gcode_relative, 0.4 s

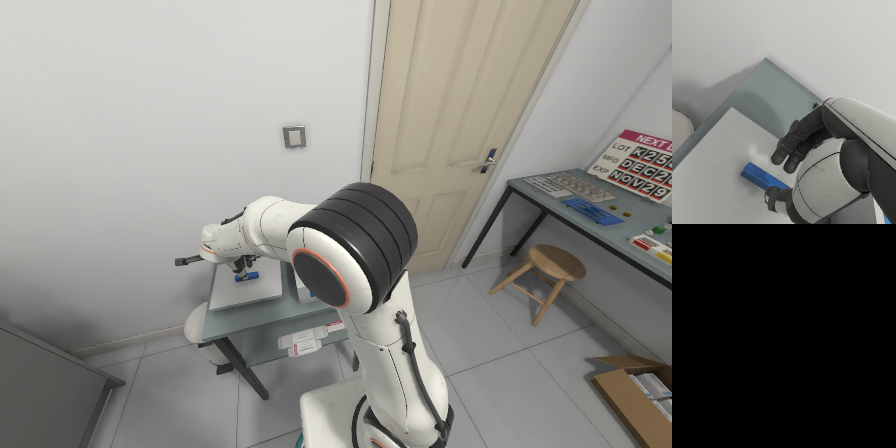R 577 315 79, 0 0 -100, 100 -2 0, 29, tips 21 41 176, 33 92 178, 9 91 178, -14 57 94, -31 55 84. Base. Camera 23 136 709, 73 -20 -65, -26 -97 0

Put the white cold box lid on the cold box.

G91 G1 X1.0 Y1.5 Z-29.0 A0.0 B0.0 C0.0 S21.4
M100 (thumb) 0.0 4.5 -0.8
M100 (index) 0.2 -5.1 0.3
M100 (middle) 0.0 -5.9 -0.8
